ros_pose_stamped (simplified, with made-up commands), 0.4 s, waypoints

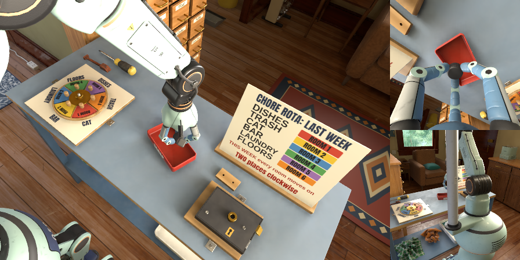R 459 -100 99, 0 -1 -100, -22 98 -1, 26, tips 0 -21 146, 18 10 146, -18 11 147. Base. Camera 143 -343 724, 48 29 -83, 62 -78 8
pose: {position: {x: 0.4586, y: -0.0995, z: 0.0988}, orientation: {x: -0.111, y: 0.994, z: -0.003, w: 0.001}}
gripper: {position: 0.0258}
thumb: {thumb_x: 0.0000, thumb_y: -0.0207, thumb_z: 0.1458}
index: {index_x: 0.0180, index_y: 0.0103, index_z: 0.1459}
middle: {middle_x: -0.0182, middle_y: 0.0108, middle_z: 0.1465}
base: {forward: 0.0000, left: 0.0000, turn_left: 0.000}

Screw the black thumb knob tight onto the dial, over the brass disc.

pose: {position: {x: 0.4377, y: 0.0277, z: 0.0985}, orientation: {x: -0.396, y: 0.918, z: 0.002, w: 0.002}}
gripper: {position: 0.0108}
thumb: {thumb_x: 0.0000, thumb_y: -0.0060, thumb_z: 0.1388}
index: {index_x: -0.0014, index_y: -0.0003, index_z: 0.1355}
middle: {middle_x: 0.0021, middle_y: -0.0012, middle_z: 0.1350}
